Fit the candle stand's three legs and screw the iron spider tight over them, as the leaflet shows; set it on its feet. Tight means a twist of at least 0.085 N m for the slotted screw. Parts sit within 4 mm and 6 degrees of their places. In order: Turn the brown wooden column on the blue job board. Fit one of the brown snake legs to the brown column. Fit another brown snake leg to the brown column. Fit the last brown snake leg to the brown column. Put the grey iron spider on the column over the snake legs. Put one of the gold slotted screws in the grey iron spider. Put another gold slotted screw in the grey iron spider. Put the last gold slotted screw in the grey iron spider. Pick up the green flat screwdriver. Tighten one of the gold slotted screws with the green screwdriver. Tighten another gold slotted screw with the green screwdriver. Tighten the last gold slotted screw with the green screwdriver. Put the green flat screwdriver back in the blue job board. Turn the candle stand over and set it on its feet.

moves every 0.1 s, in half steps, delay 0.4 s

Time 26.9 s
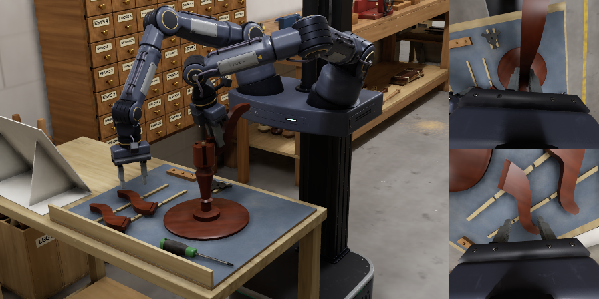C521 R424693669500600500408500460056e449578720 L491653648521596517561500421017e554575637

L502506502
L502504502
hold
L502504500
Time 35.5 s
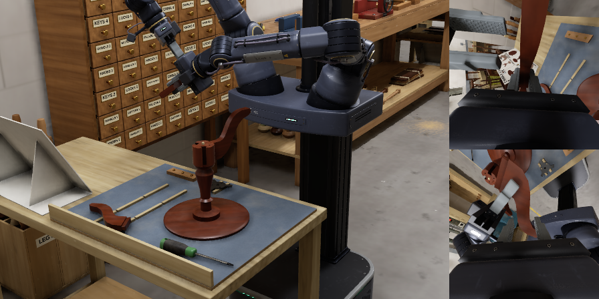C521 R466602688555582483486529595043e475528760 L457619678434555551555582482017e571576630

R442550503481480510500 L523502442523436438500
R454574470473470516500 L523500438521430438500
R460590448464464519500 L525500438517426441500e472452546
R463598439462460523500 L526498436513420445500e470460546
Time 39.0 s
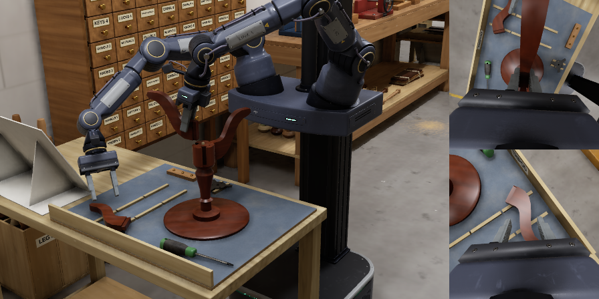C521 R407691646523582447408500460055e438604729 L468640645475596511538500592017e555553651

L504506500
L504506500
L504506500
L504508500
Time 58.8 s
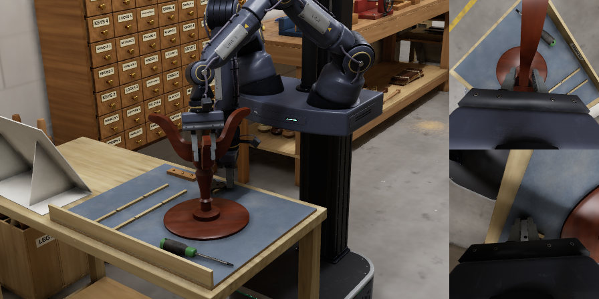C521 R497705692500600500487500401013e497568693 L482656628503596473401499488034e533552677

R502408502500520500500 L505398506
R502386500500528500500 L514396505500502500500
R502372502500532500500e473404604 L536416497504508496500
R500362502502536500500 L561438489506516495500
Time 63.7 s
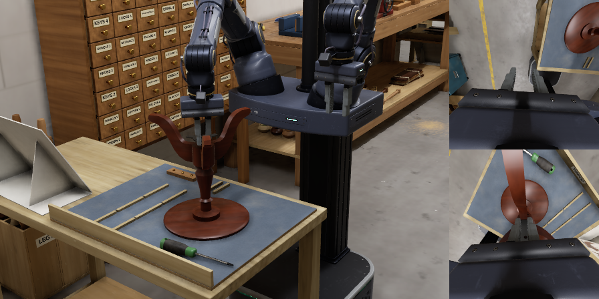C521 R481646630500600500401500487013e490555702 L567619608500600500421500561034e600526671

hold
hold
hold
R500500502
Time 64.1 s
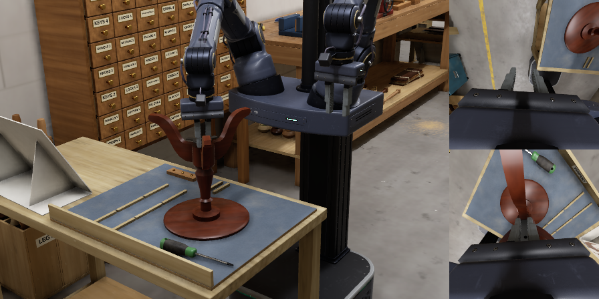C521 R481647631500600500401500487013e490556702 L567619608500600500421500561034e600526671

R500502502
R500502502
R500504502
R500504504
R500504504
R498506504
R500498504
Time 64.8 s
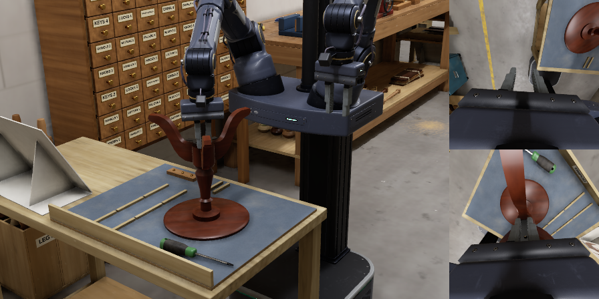C521 R481647631500600500401500487013e490556702 L567619608500600500421500561034e600526671

hold
hold
hold
hold
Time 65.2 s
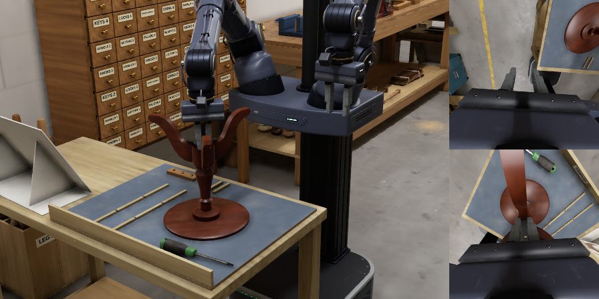C521 R481649630500600500401500487013e490557701 L567619608500600500421500561034e600526671

hold
R498498504500500500515
R498498504500500500509
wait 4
R502498502
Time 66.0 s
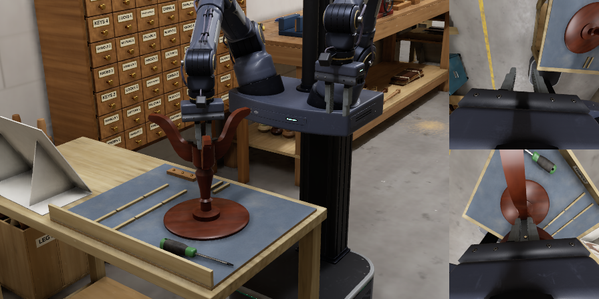C521 R481648630500600499401500488013e490556702 L567619608500600500421500561034e600526672

R502488502
R500474502
R500450504
R499430506
R496428520500502500500
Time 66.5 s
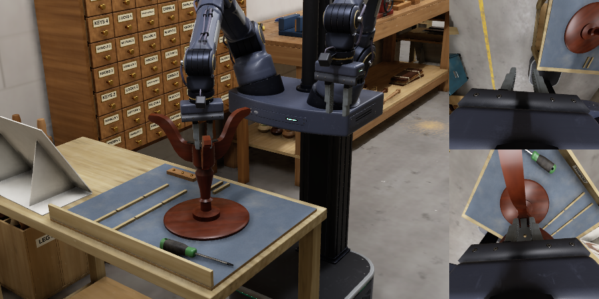C521 R481648631500600500401500487022e490556702 L567619608500600500421500561034e600526671

R492442542500506500500
R485470577500514500500
R479494607500520500497
R475506626500522500500
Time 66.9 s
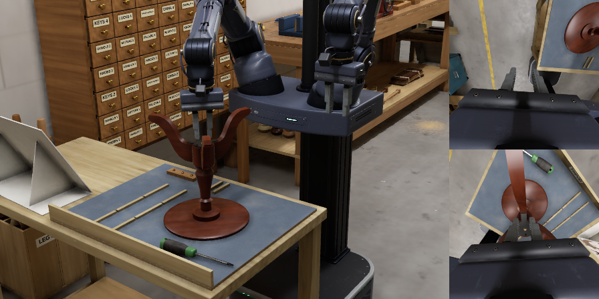C521 R481639631500600500401500487022e490552704 L567619608500600500421500561034e600526671

R475510632502522500500
R474510638502524498500
R474512636502524498500
R472512638500524500500
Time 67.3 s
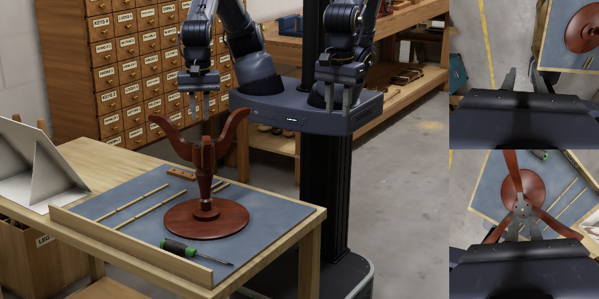C521 R478632645500600499400500496022e489541717 L567619608500600500421500561034e600527671

R474512636500524500500
R474514636502524500500
R477518628502524500500
R481538609502524500500
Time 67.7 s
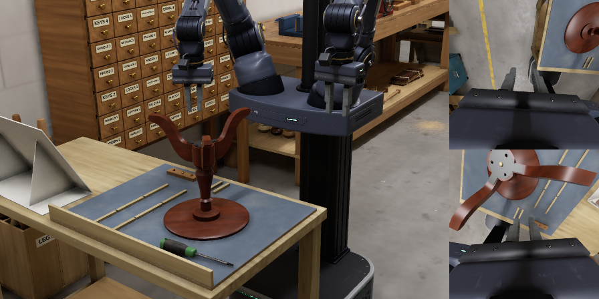C521 R473634673500600499401500514019e486530736 L566618608500600500421500561034e599527671

R485564581502524500500
R490596545502524500500
R496620520500524500500
R501634506500524500500
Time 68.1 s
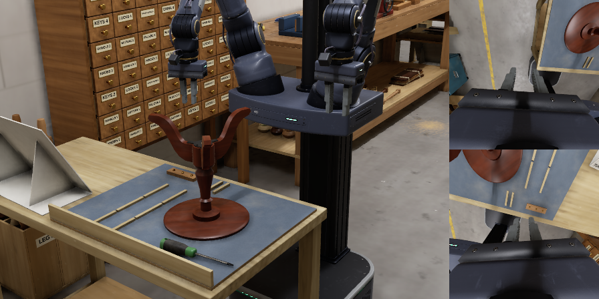C521 R467637701500600499405500531019e485524755 L566618608500600500421500561034e599527671

R502636502500524500500
R500628502500522502500
R500618502498520502500
R502598500498516500500
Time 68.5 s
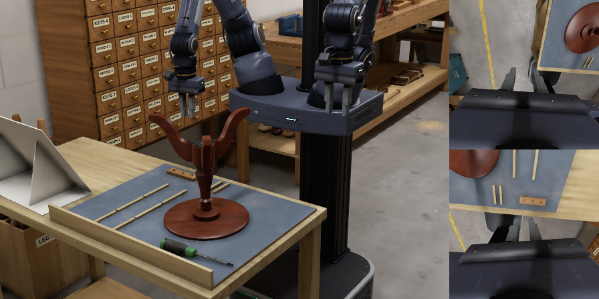C521 R465656712500600500412500547019e480529746 L566618608500600500421500561034e599527671

R502576500500510500500
R500556500
R500546502498502500500
R502526502
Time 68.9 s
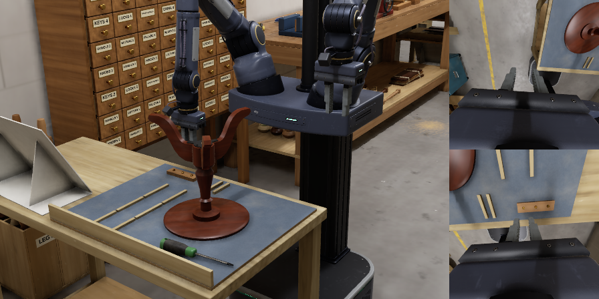C521 R465684713500600500421500561019e470548721 L566618608500600500421500561034e599527671

R500512502
hold
hold
hold
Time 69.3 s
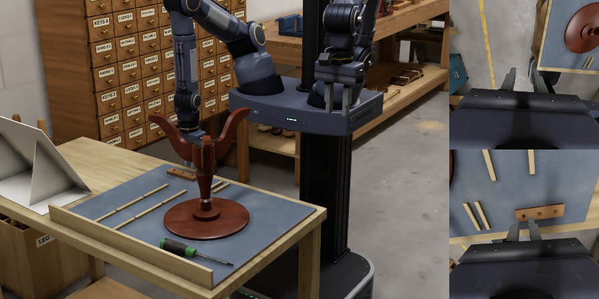C521 R465698713500600500424500565019e465561713 L566618608500600500421500561034e600527671

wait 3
R502500500
hold
R502500500
hold
hold
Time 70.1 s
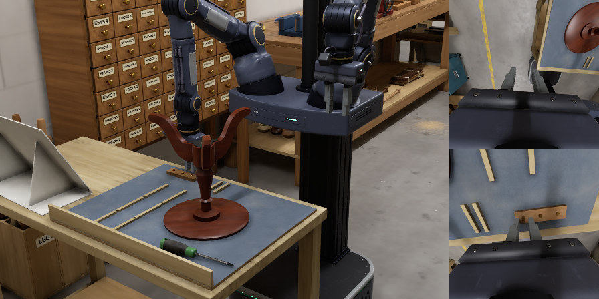C521 R465700713500600500424500565019e464563712 L566618608500600500421500561034e599527671

R500502502
R500506502
R500510500
R502514500
R502518502502500502500
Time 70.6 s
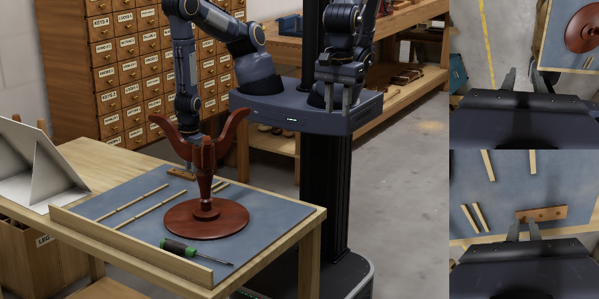C521 R465700712500600500424500565019e464563712 L566618608500600500421500561034e599527671

R500518502
R500512500
R500506502
R500502502
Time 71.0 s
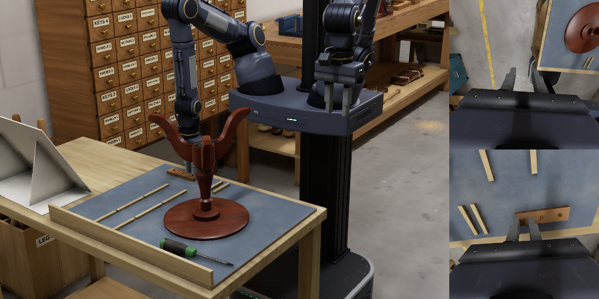C521 R465703712500600500424500565019e464565711 L566618608500600500421500561034e599527671

R500502502500502500481
hold
hold
R500502502500500500500
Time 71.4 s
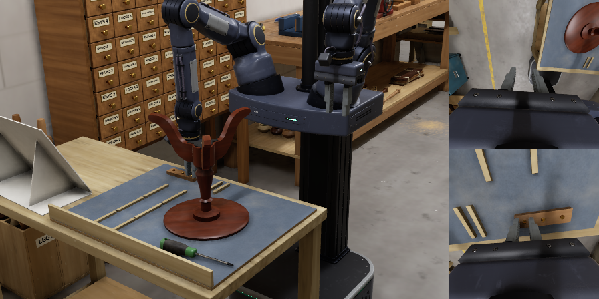C521 R465705712499600500424499565019e464568709 L566618608500600500421500561034e599527671

hold
hold
hold
hold
R500486502
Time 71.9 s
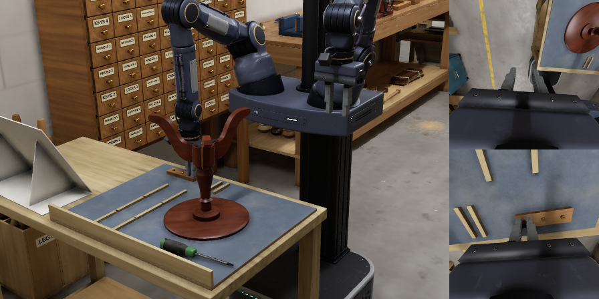C521 R465705712500600500424500565009e464568709 L567619608500600500421500561034e599527671

R500468502500498500500
R500450502500490500500
R500436502500476500500
R502420502500452500500
R502404502500428500500
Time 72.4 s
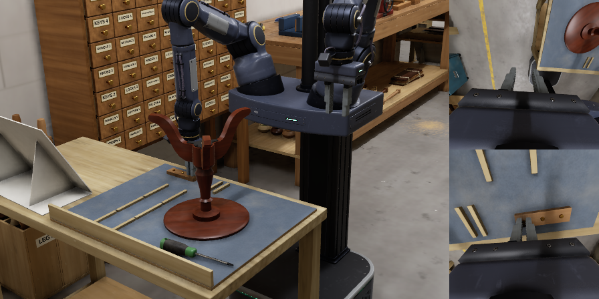C521 R465703712500600500424499565008e464567709 L566619608500600500421500561034e599527671

R500390502500414500500
R500378502500404498500
R500376502500402498500
R498376502500400500500
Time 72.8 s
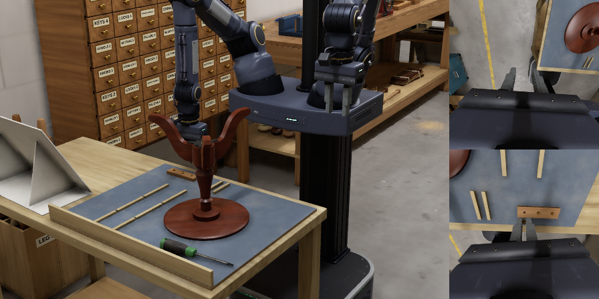C521 R465688712500600500410500544008e468554716 L566618608500600500421500561034e599527671

R500376498500398500500
R503380492502398500500
R507400470502398500500
R513424443500398498500
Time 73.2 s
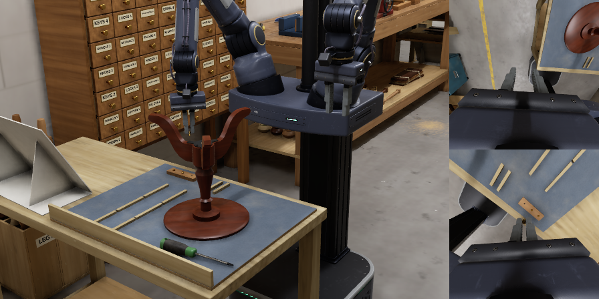C521 R465663712500600500403500477008e471535741 L566618608500600500421500561034e599527671

R519454413500400498500
R523472392500398498500e478520432
R526484380500398500500
R529486378498400500500
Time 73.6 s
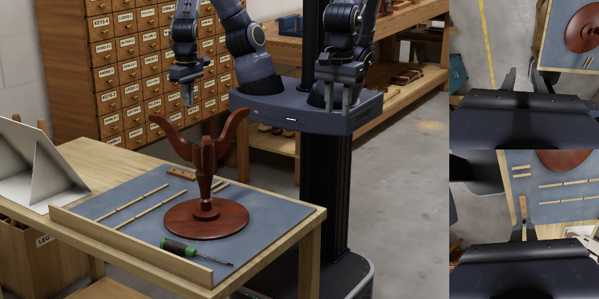C521 R466640708499600500444500417008e476527763 L566618608500600500421500561034e599527671

R528486380498402500500
R527484378498400500500
R526486382498402500500
R526488388498406500500
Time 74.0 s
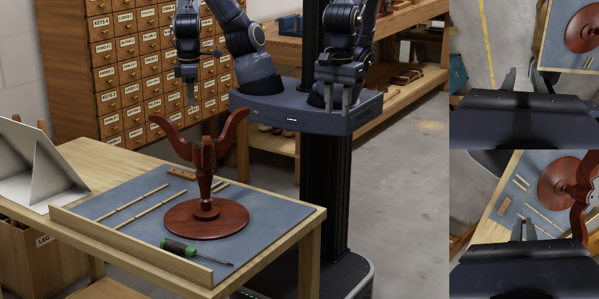C521 R471635685500600501515501401008e472531752 L566619608500600500421500561034e599527671

R522494410498422500500
R514506433498442500500
R507534460498464500500
R503558484500484500500
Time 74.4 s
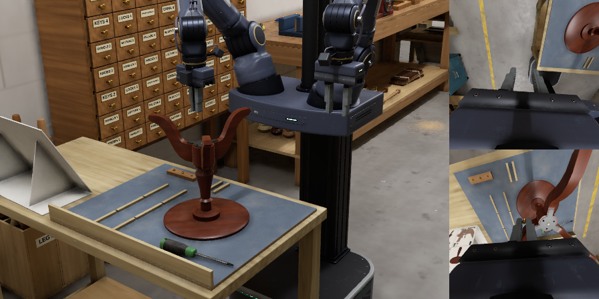C521 R476632659500600501577500437008e468541733 L566618608500600500421500561034e599527671

R500556498
R500540502
R500522504
R500512504
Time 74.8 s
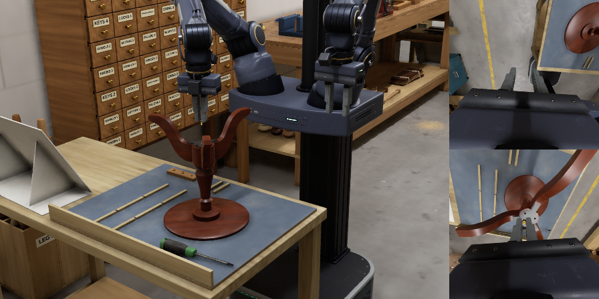C521 R479636646500600501595500469008e467551720 L567619608500600500421500561034e600526672

hold
R500500502
hold
hold
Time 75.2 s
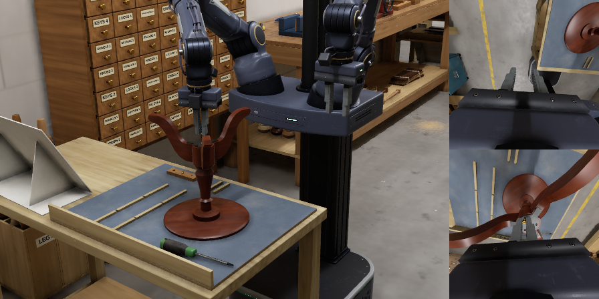C521 R479644646500600501595500470008e466555717 L566618608500600500421500561034e600526672

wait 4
R502500502
R502502500
R502502500
R502502500
R502504500
R502506500
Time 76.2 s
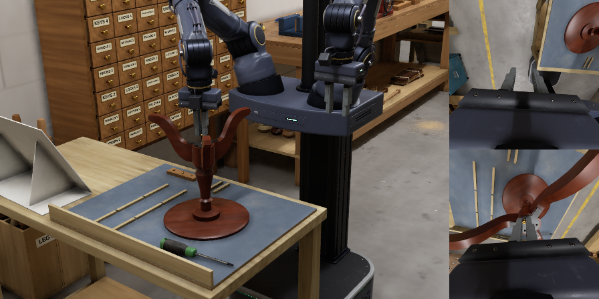C521 R479644646500600501595500469008e466555717 L566618608500600500421500561034e600527671

R500506502
R500504504
R500506504
R500506502
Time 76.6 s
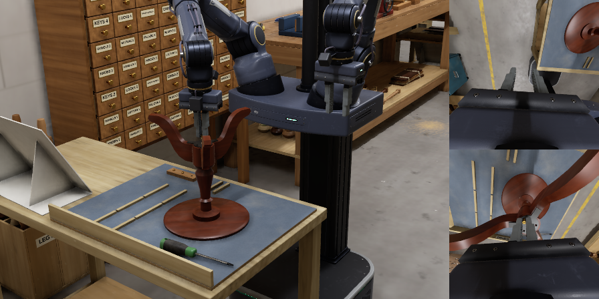C521 R480645645500600501595500469008e466556716 L566618608500600500421500561034e600527671

R500506502
R500498502
hold
hold
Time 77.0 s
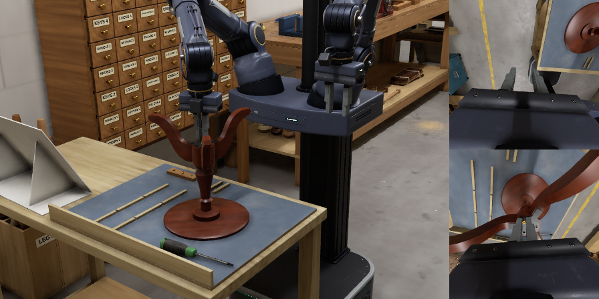C521 R480647645500600501595500469008e466556716 L566618608500600500421500561034e600527671

hold
hold
hold
R502498502498522500500
R502498502498550500500
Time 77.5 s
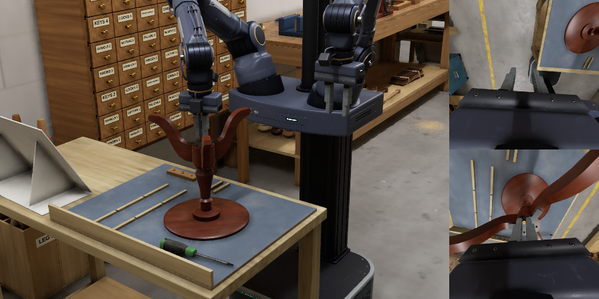C521 R480647645500600501595500469008e466556716 L566618608500600500421500561034e599527671

R502498502500580500500
R502500502500604500500
R502500502500612500500
R502500502500614500500
R502500502500618500500
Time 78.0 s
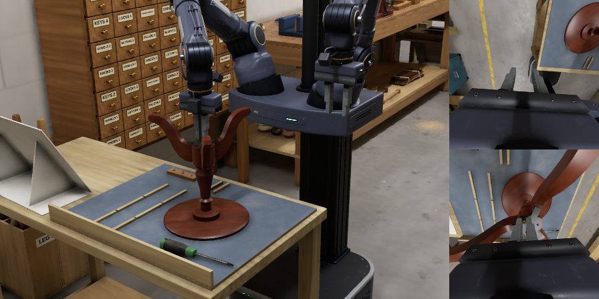C521 R480647645500600500585500447008e467555716 L566618608500600500421500561034e600527671

R502500502500616500500
R502500502500616500500
R502500502500616500500
R502500502500616500500
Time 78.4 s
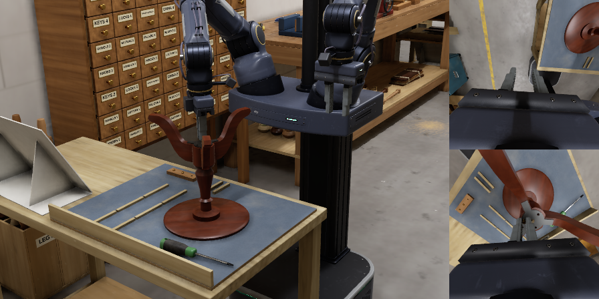C521 R480647645500600500519500402008e473552715 L566618608500600500421500561034e600526671

R502500502500614500500
R502500502500618500500
R502500502500616500500
R502500502500616500500
